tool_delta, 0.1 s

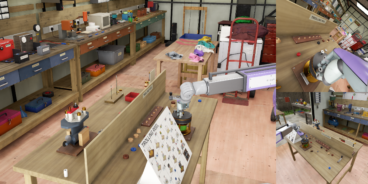R 247 761 1597, 1 100 0, -1 0 100, 14, tips 15 31 122, 24 59 122, 7 60 122, -8 28 65, -17 31 56. Base. Camera 907, 0 36 93, 100 0 0

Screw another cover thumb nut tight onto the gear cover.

R499499500500501439505t500497500i500503501m500504500r500500499l500500500 B500500500
